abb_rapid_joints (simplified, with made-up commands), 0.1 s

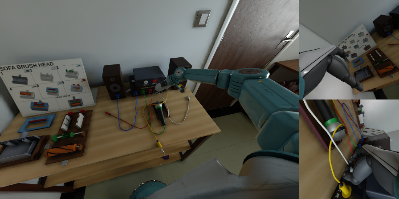R joints 83 50 -95 69 125 -37 -96, 627 -301 32, 43 -6 -90, 14 99 0, 5, tips 18 33 106, 18 62 108, 6 43 73. L joints 102 73 -39 113 88 -109 36, 418 379 418, 0 0 -100, -100 0 0, 96, tips 15 12 123, 21 -106 124, 4 -106 125. Torso joints 257. Base. Head -23 47. Camera 162 -31 531, 63 -27 -73, -39 -92 0
T_ROB_R: MoveAbsJ [83.5,50.2,-95.3,68.7,124.6,-36.7,-95.5], v10, fine, tool0;
T_ROB_R: g_MoveTo 5.1;
T_ROB_R: Set_thumb [17.9,32.5,106.3];
T_ROB_R: Set_index [18.2,62.0,107.8];
T_ROB_R: Set_middle [6.2,43.4,72.8];
T_ROB_L: MoveAbsJ [101.9,73.2,-39.1,113.5,87.8,-109.3,35.5], v10, fine, tool0;
T_ROB_L: g_MoveTo 96.0;
T_ROB_L: Set_thumb [15.2,12.0,123.1];
T_ROB_L: Set_index [21.2,-105.6,124.2];
T_ROB_L: Set_middle [4.1,-106.2,125.3];
Set_torso [256.9];
Set_base [0.0,0.0,0.0];
Set_head [-23.2,47.0];

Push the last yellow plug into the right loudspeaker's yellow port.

T_ROB_R: g_MoveTo 5.4;
T_ROB_R: Set_thumb [17.4,31.8,106.7];
T_ROB_R: Set_index [18.1,61.3,107.8];
T_ROB_R: Set_middle [6.0,43.3,74.7];
Set_base [0.1,0.0,0.0];
Set_head [-23.0,47.0];
